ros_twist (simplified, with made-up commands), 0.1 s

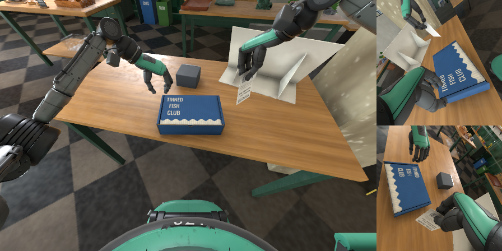R 518 -192 1023, -8 -10 -99, 78 62 -13, 0, tips 15 40 124, 21 51 124, 4 50 125, -13 47 122, -28 49 109. L 549 112 940, 0 0 -100, -14 99 0, 31, tips 15 -22 125, 21 -67 125, 4 -67 125, -13 -67 122, -27 -71 109. Base. Head 0 46. Camera 142 0 1265, 58 0 -81, 0 -100 0

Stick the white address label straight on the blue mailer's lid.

right_twist: {linear: {x: -0.044, y: 0.085, z: 0.004}, angular: {x: -0.05, y: 0.08, z: 1.07}}
right_gripper: {position: 0.000}
right_thumb: {thumb_x: 0.000, thumb_y: 0.000, thumb_z: 0.000}
right_index: {index_x: 0.000, index_y: 0.000, index_z: 0.000}
right_middle: {middle_x: 0.000, middle_y: 0.000, middle_z: 0.000}
right_ring: {ring_x: 0.000, ring_y: 0.000, ring_z: 0.000}
right_little: {little_x: 0.000, little_y: 0.000, little_z: 0.000}
left_twist: {linear: {x: 0.000, y: 0.000, z: 0.000}, angular: {x: 0.00, y: 0.00, z: 0.00}}
left_gripper: {position: 0.022}
left_thumb: {thumb_x: 0.000, thumb_y: -0.014, thumb_z: 0.000}
left_index: {index_x: 0.000, index_y: 0.016, index_z: 0.000}
left_middle: {middle_x: 0.000, middle_y: 0.016, middle_z: 0.000}
left_ring: {ring_x: 0.000, ring_y: 0.018, ring_z: 0.000}
left_little: {little_x: 0.000, little_y: 0.017, little_z: 0.000}
cmd_vel: {linear: {x: 0.000, y: 0.000}, angular: {z: 0.00}}
head: {pan: 0.00, tilt: 0.00}
